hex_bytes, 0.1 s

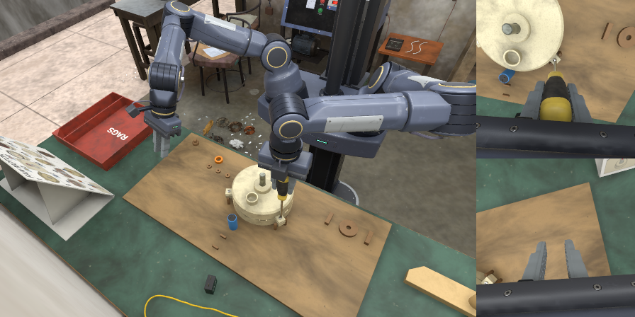R -268 627 601, -24 94 -25, -72 0 69, 24. L 71 601 436, 1 100 0, 91 -1 -43, 29. Base. Camera 1673, -5 75 66, 100 7 0

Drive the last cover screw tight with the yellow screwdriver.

800800800800800800C8680080080080880853FFFB800800800
